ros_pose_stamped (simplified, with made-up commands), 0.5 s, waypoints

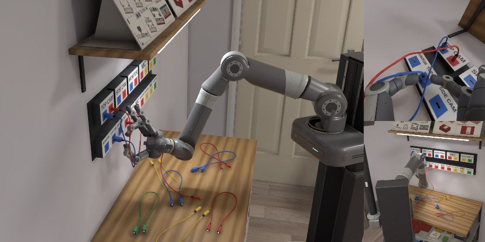R 820 -179 1097, 91 16 38, -29 -43 86, 24, tips 0 -25 158, 30 125 157, 0 23 160, -30 124 157. Base. Camera 1164 1232 1852, -34 -84 -42, -93 37 1
pose: {position: {x: 0.8198, y: -0.1792, z: 1.0968}, orientation: {x: 0.431, y: 0.350, z: 0.726, w: 0.406}}
gripper: {position: 0.0244}
thumb: {thumb_x: 0.0000, thumb_y: -0.0247, thumb_z: 0.1578}
index: {index_x: 0.0303, index_y: 0.1248, index_z: 0.1569}
middle: {middle_x: 0.0000, middle_y: 0.0230, middle_z: 0.1603}
ring: {ring_x: -0.0303, ring_y: 0.1245, ring_z: 0.1572}
base: {forward: 0.0000, left: 0.0000, turn_left: 0.000}

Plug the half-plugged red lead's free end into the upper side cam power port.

pose: {position: {x: 0.8322, y: -0.1777, z: 1.1010}, orientation: {x: 0.432, y: 0.349, z: 0.725, w: 0.407}}
gripper: {position: 0.0241}
thumb: {thumb_x: 0.0000, thumb_y: -0.0246, thumb_z: 0.1582}
index: {index_x: 0.0303, index_y: 0.1250, index_z: 0.1572}
middle: {middle_x: 0.0000, middle_y: 0.0236, middle_z: 0.1606}
ring: {ring_x: -0.0303, ring_y: 0.1247, ring_z: 0.1572}
base: {forward: 0.0001, left: 0.0000, turn_left: 0.000}
